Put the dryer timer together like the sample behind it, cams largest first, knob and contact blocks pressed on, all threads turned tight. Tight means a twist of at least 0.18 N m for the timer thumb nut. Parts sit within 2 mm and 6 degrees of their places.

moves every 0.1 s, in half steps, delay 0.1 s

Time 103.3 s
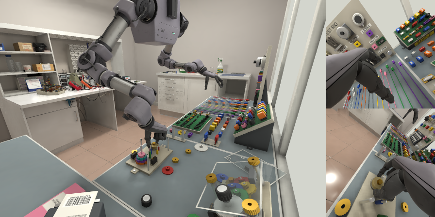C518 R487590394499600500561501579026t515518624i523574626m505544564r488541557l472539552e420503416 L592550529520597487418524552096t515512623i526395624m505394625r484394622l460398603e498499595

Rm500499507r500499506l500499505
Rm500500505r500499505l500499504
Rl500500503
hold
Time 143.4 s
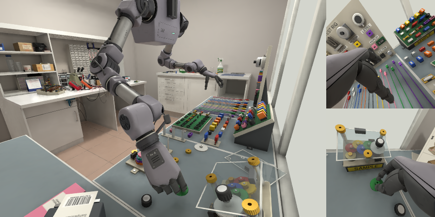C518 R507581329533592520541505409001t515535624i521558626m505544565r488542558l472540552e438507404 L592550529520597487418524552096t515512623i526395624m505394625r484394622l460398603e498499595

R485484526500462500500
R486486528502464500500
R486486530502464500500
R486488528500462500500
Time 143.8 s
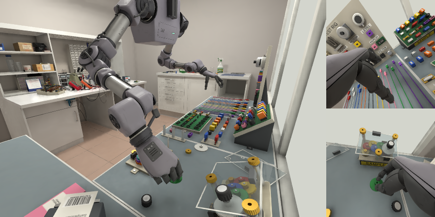C518 R504578337525592530567506426001t515535625i521557626m505545563r488543556l472540551e429499399 L592550529520597487418524552096t515512623i526395624m505394625r484394622l460398603e498499595

R486488528500462500500
R486490530502464500500
R486492528502464502500
R486492528502464502500
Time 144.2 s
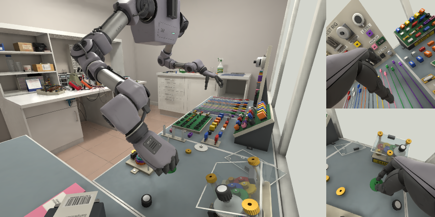C518 R501576343517592535583506444001t515535625i521557626m505545563r488543556l472540551e427495396 L592550529520597487418524552096t515512623i526395624m505394625r484394622l460398603e498499595

R487492526500464500500
R487494528500464500500t503510497i499490497r500500499
R487496528500464500500t503509497i499491497
R487496528502464500500i499492497
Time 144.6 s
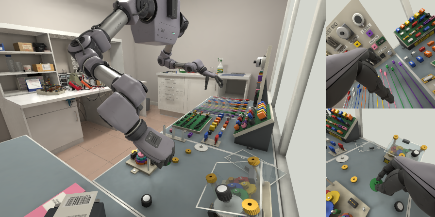C518 R497574349507592538595506468001t515535625i521558626m505545563r488543556l472540551e426492394 L592550529520597487418524552096t515512623i526395624m505394625r484394622l460398603e498499595

R486498530502462500500t502505499i499494498m500499501r500499501l500499501
R486498530500462502500m500499502r500499503l500499502
R488500530500464502500m500499503l500499503
R488500530500464500500t502507498r500499503
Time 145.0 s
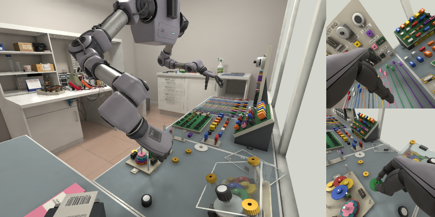C518 R494574355495592539600507496002t516534625i521558626m505544564r488542557l472539552e428492393 L592550529520597487418524552096t515512623i526395624m505394625r484394622l460398603e498499595

R486500530500464500500m500500502
R486502530502464502500
R488502530502464502500t502506498m500500501
R488500532500464500500t502507498i499493497
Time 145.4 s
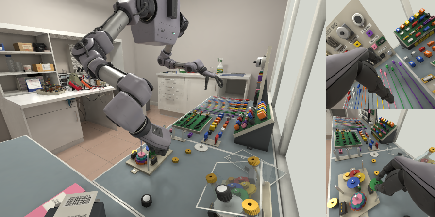C518 R491574362485592536597507523002t516535625i521558626m505544567r488541560l473539554e430494393 L592550529520597487418524552096t515512623i526395624m505394625r484394622l460398603e498499595

R486500532500462500500t501506499i499494498
R486502532500462502500
R488502530500464502500t501507498
R488502530500468500500t502506498
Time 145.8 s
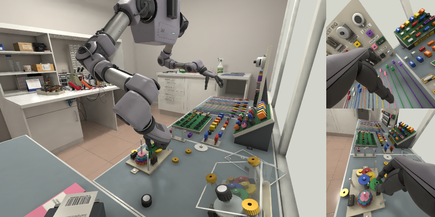C518 R487574369474592529585507552002t515535625i521558626m505544567r488541560l473539554e432498396 L592550529520597487418524552096t515512623i526395624m505394625r484394622l460398603e498499595

R487502526500472500500
R490502519500476502500
R496504513502482502500
R499510508502490500500
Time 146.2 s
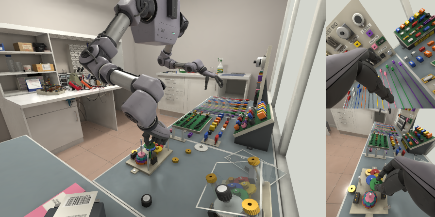C518 R485575373470592525575507565002t516535625i521558626m505544567r488541560l473539554e433500398 L592550529520597487418524552096t515512623i526395624m505394625r484394622l460398603e498499595

R497514504500496500500
hold
R500502500
hold
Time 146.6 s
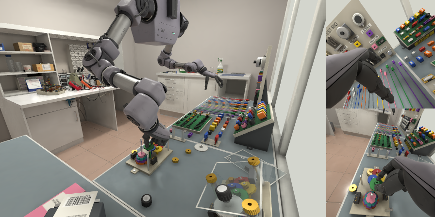C518 R484577374469592524573507568002t516535625i521558626m505544567r488541560l473539554e434502399 L592550529520597487418524552096t515512623i526395624m505394625r484394622l460398603e498499595

hold
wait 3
R502486502
R507472505
R514470512
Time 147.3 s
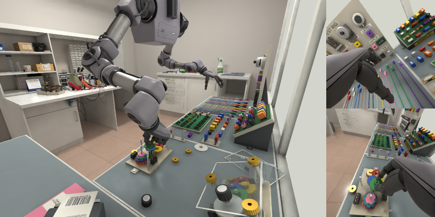C518 R485574375469592524573507568002t516535625i521558626m505544567r488541560l473539554e433500398 L592550529520597487418524552096t515512623i526395624m505394625r484394622l460398603e498499595

R525474525
R541476537
R552478546
R559488551
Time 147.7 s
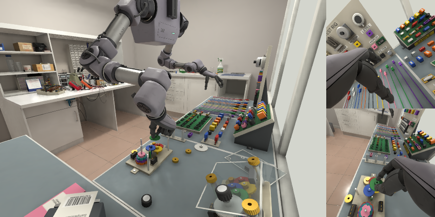C518 R492569381469592524573507568002t516535625i521558626m505544567r488541560l473539554e432501399 L592550529520597487418524552096t515512623i526395624m505394625r484394622l460398603e498499595

R559500551
R561516551t500506499
R559530551
R550538544
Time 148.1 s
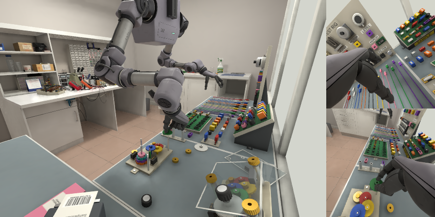C518 R506571393469592524573507567002t515535625i521558626m505544567r488541560l473539554e443513411 L592550529520597487418524552096t515512623i526395624m505394625r484394622l460398603e497499595

R539540535
R525544523
R514546512
R507550505t502506498
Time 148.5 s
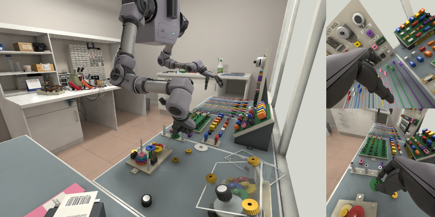C518 R512581398469592524573507567001t515535625i521558626m505544567r488541560l473539554e453518420 L592550529520597487418524552096t515512623i526395624m505394625r484394622l460398603e498499595

R502552502
R500544498t502507497i499492497
R498532498t502508498i499491497m500500499r500501499l500500499
R500518498t502507498i499492497m500500498
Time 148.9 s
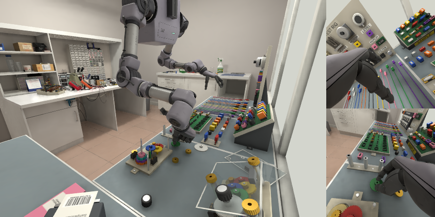C518 R512591398469592524573507568001t515535624i521558626m505544567r488541559l473539554e458519421 L592550529520597487418524552096t515512623i526395624m505394625r484394622l460398603e498499595

Rt502506499i499494498m500500499
Rm500500501r500500501l500500501
Rr500499501
Ri500495498
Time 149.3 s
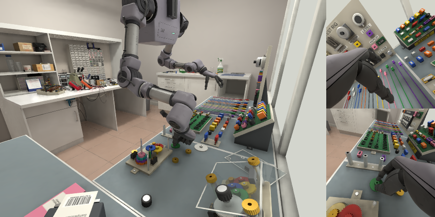C518 R513591398469592524573507568002t515534625i521557626m505544567r488542559l473539554e458520421 L592550529520597487418524552096t515512623i526395624m505394625r484394622l460398603e498499595

R500502500
R500506500
R500506500
R500506500
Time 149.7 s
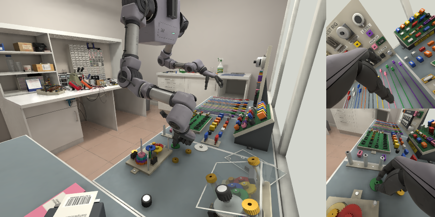C518 R513592398469592524573507568002t515535625i521558626m505544567r488541560l473539554e459520421 L592550529520597487418524552096t515512623i526395624m505394625r484394622l460398603e498499595

R500506500
R500500500
Rt500507498i499493498
hold
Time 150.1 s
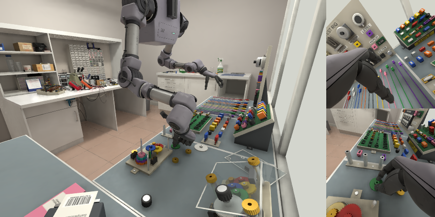C518 R513592398469592524573507568001t516535625i521558626m505544567r488541560l473539554e459520421 L592550529520597487418524552096t515512623i526395624m505394625r484394622l460398603e498499595

Rt501507498
Rm500500499
hold
Rt501506498i499494498r500500499l500500499
hold
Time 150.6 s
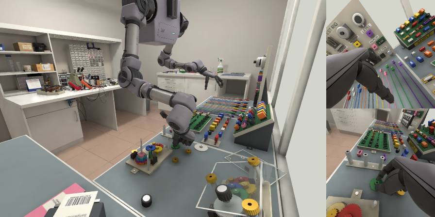C518 R513592398469592524573507568001t515535625i521558626m505544567r488541560l473539554e459520421 L592550529520597487418524552096t515512623i526395624m505394625r484394622l460398603e498499595

Rt501505498m500500501r500501500l500499500
Rt501502499i500497499r500500501l500500501
Rt500500501i500501500m500500499
Rt500500501m500500499
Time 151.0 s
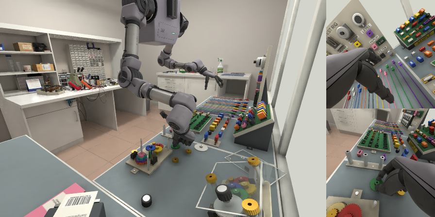C518 R513592398469592524573507568002t515534624i521558626m505544567r488541560l473539554e459520421 L592550529520597487418524552096t515512623i526395624m505394625r484394622l460398603e498499595

Rt500499500i500501500
Ri500501500
Rt500498500i500502500
Rt500495500i500505500m500500501
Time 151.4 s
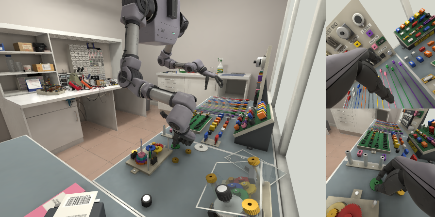C518 R513592398469592524573507568004t515533625i522560626m505544566r488541560l473539555e459520421 L592550529520597487418524552096t515512623i526395624m505394625r484394622l460398603e498499595

Rt500495500i500504500m500499504r500499503l500499502
Rt500495499m500500506r500499504l500499504
Rt500499500m500500506r500499505
Rt500501500i500500499m500500504l500499503
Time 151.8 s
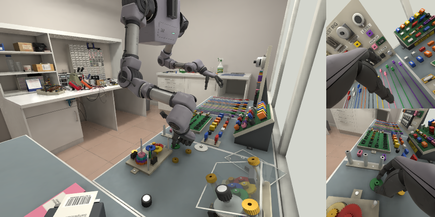C518 R513592398469592524573507568010t515528625i522564626m505543570r489540562l473538556e459520421 L592550529520597487418524552096t515512623i526395624m505394625r484394622l460398603e498499595

hold
Rm500500501r500500501
Rm500500501
Ri500500501
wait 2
R500490500
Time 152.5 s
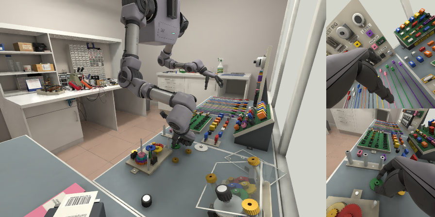C518 R513592398469592524573507568009t515529625i522564626m505543574r489540566l473537559e459520421 L592550529520597487418524552096t515512623i526395624m505394625r484394622l460398603e498499595

R498474500t500501500i500498500
R498472500498504496500t500502500
R498482500493510491500
R494488501488514487500
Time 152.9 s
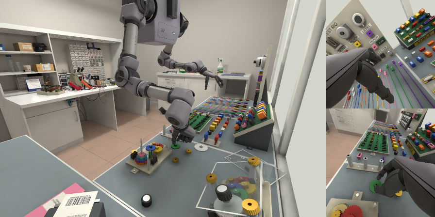C518 R513588398473593522576507565007t515531625i522562626m505543574r489540566l473537559e453519422 L592550528520597487418524552096t515512623i526395624m505394625r484394622l460398603e498499595

R494486503486518482500
R494484503483522480500
R494486503483524480500
R494486503483522478500
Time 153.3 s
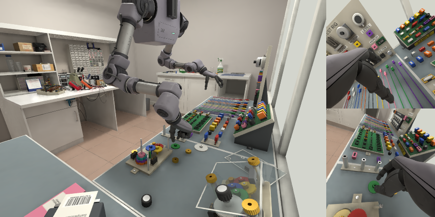C518 R512585399488598514586503552006t515531625i522562626m505543574r489540566l473537559e437516424 L592550528520597487418524552096t515512623i526395624m505394625r484394622l460398603e498499595

R494486503483522478500
R494488503486520482500
R496490502488514485500
R498494500493508491500
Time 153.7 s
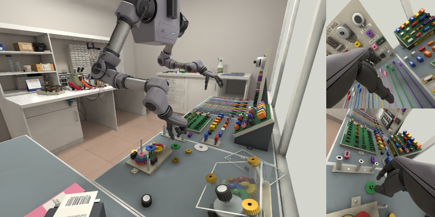C518 R512582399503600504592496539006t515531625i522562626m505543574r489540566l473537559e425511428 L592550529520597487418524552096t515512623i526395624m505394625r484394622l460398603e498499595

hold
R500500500
hold
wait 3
R500520502
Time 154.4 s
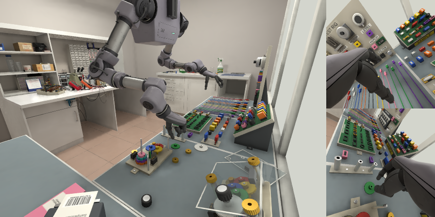C518 R511582399505600502592495538006t515531625i522562626m505543574r489540566l473537559e424511429 L592550529520597487418524552096t515512623i526395624m505394625r484394622l460398603e498499595

R498538502
R498540502
R500532500
R500526500
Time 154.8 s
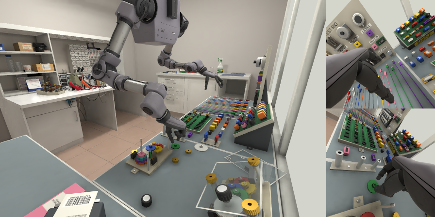C518 R511588399505600503592495538006t515531625i522562626m505543574r489540566l473537559e427513431 L592550529520597487418524552096t515512623i526395624m505394625r484394622l460398603e498499595

R498522500
R498512500
hold
Rt499503500i499495500
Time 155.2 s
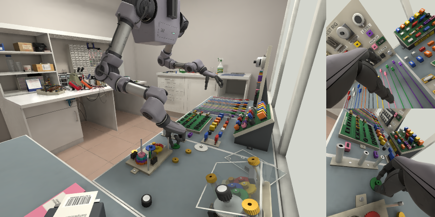C518 R511592399505600502592495538006t516532624i522562626m505543574r489540566l473537559e429514432 L592550528520597487418524552096t515512623i526395624m505394625r484394622l460398603e498499595

Rt499505500i499494500
Ri499493500
Rt500505500i500498499
Rt500502499i499495498
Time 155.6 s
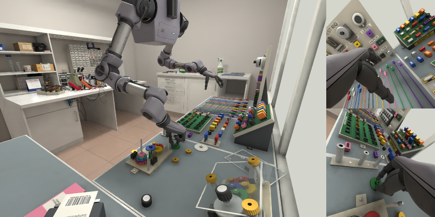C518 R511592399505600502592495538001t515535625i521559627m505543574r489540566l473537559e429514432 L592550529520597487418524552096t515512623i526395624m505394625r484394622l460398603e498499595

Rt501506498i499491497m500500499r500500499l500500499
Rt501510496i499486495m500500497r500500497l500500497
hold
Rm500500497r500500497
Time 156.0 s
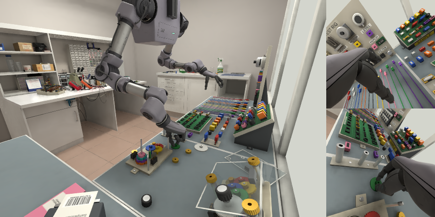C518 R511592399505600502592495538000t514535624i521557626m505543572r489540564l473537557e429514432 L592550529520597487418524552096t515512623i526395624m505394625r484394622l460398603e498499595

R500502500m500500497r500500497l500500498
Rt503510497m500500497l500500498
Rm500500497r500500497l500500498
Rm500500497r500501497l500501498
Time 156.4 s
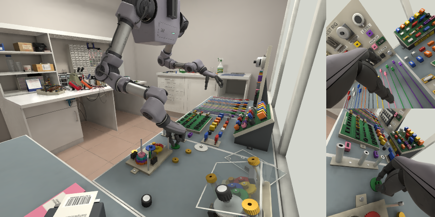C518 R511592399505600502592495538000t514535624i521557626m505544569r489540561l473537555e429514432 L592550529520597487418524552096t515512623i526395624m505394625r484394622l460398603e498499595

R500494500
R500478500m500500497r500501498l500501498
R498462500
R494456499t503511497i499489496m500500497r500501498l500501498
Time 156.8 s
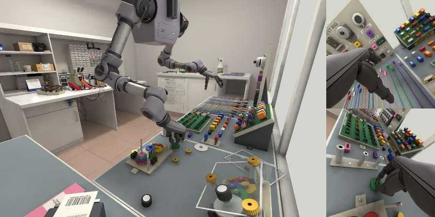C518 R511589399505600502592495538000t514535624i521557626m505544565r488541558l473538553e427513431 L592550529520597487418524552096t515512623i526395624m505394625r484394622l460398603e498499595

R490462499
R490474499500496500500
R482484498500490500500m500501499r500501499l500501499
R469486496500486500500
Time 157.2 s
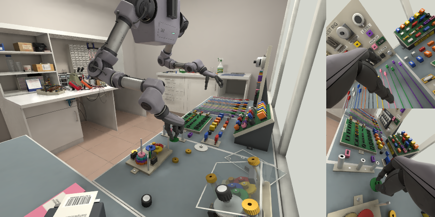C518 R509582399505600502591495540000t514535624i521557626m505544563r488542556l472539551e421508427 L592550529520597487418524552096t515512623i526395624m505394625r484394622l460398603e498499595

R451488492500480500500
R436488490500474500500
R433488480500468500500
R438488470502468500500
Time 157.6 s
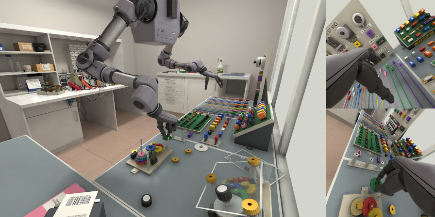C518 R497579397504600502583495555000t514535624i521557626m505545563r488543555l472540551e412497415 L592550529520597487418524552096t515512623i526395624m505394625r484394622l460398603e498499596

R448488456502468500500
R459488445500466500500
R472486437500468500500
R480488436500472500500
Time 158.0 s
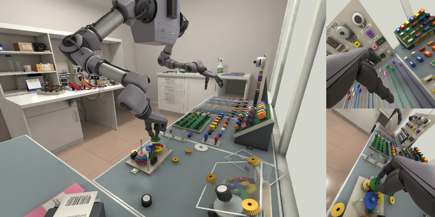C518 R487576387504600503567495574000t514535624i521557626m505545563r488543555l472540551e414487400 L592550529520597487418524552096t515512623i526395624m505394625r484394622l460398603e498499595

R485492446500478500500
R489496459500482502500
R492502473500488502500
R498510486
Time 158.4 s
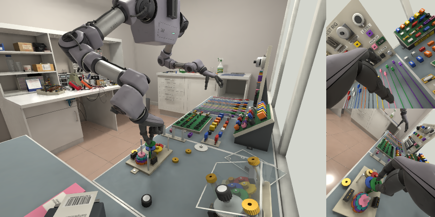C518 R484575376503600504555495584000t514535624i521557626m505545563r488543555l472540551e419489397 L592550528520597487418524552096t515512623i526395624m505394625r484394622l460398603e498499595

R499512496
hold
R498502500
hold
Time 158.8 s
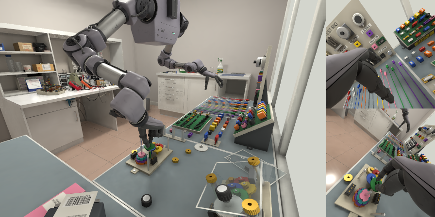C518 R484577375503600504554495584000t514535624i521557626m505545563r488543555l472540551e420490397 L592550529520597487418524552096t515512623i526395624m505394625r484394622l460398603e498499595

hold
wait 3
R500502500
R502504500500500502500
R502506502502500504500t504511497
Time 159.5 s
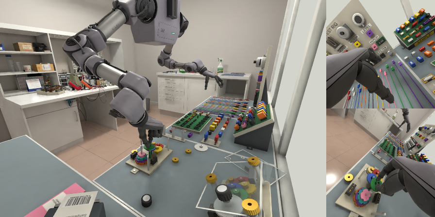C518 R483577375502600504554495584000t514535624i521557626m505545563r488543555l472540551e420490397 L592550529520597487418524552096t515512623i526395624m505394625r484394622l460398603e498499595

R502506502
R500508500500500500500
R500510500
R500512500
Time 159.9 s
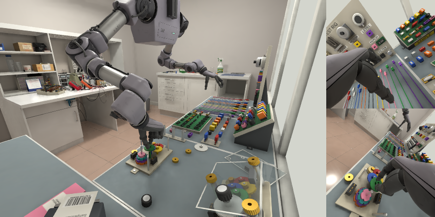C518 R484579375501600505554495584001t515535624i521557626m505545563r488543555l472540551e422493399 L592550528520597487418524552096t515512623i526395624m505394625r484394622l460398603e498499595

R500510500
R500510500
R500510500
R500508502t501506498i499494498
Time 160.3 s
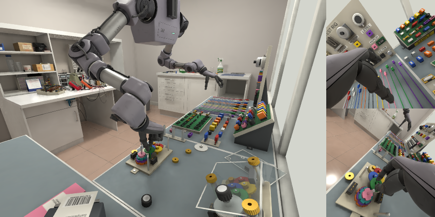C518 R484581375501600505554495584001t515535624i521557626m505545563r488543555l472540551e423495400 L592550529520597487418524552096t515512623i526395624m505394625r484394622l460398603e498499595

Rt501500500i500499500
Rt500499500i500501500
Ri500501500
Rt500499500i500501500
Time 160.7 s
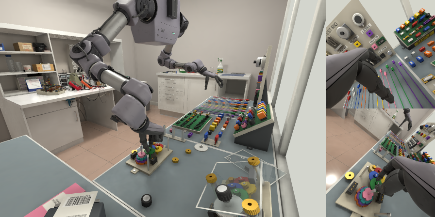C518 R484581375501600505554495584004t515533625i521558626m505545563r488543555l472540551e423496400 L592550529520597487418524552096t515512623i526395624m505394625r484394622l460398603e498499595

R500500500i500501500
Rt500497500i500503500
hold
Rt500498500i500503500m500500502r500499502l500499501
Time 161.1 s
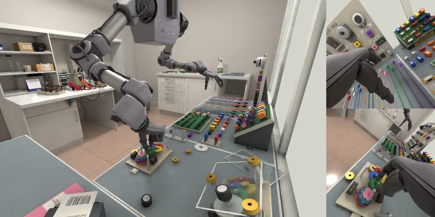C518 R484581375501600505554495584007t515531625i522561626m505545563r488543555l472540551e423496400 L592550529520597487418524552096t515512623i526395624m505394625r484394622l460398603e498499595

Rt500501500m500499506r500499505l500499504
Rr500498506l501498505
Rm500499505r500499505
Rm500500503l500499502
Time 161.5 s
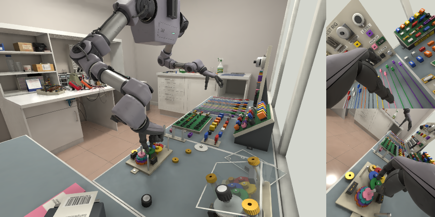C518 R484581375501600505554495584006t515531625i522562626m505543568r489541561l473538555e423496400 L592550529520597487418524552096t515512623i526395624m505394625r484394622l460398603e498499595

Rl500500501
hold
R504494499t500498500i500502500m500500501r500500501l500500501
R512480498m500500502r500499502l500500502
R532476498m500500503r500499503l500500503
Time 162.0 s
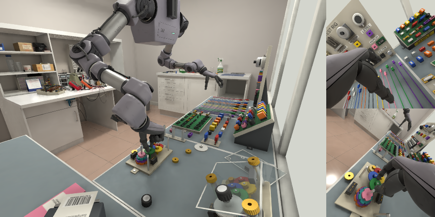C518 R484580375501600505554495584007t515531625i522563626m505543571r489541563l473538556e423495400 L592550529520597487418524552096t515512623i526395624m505394625r484394622l460398603e498499595

R556488497m500500503
R583502499
R603506501r500500501
R610506506
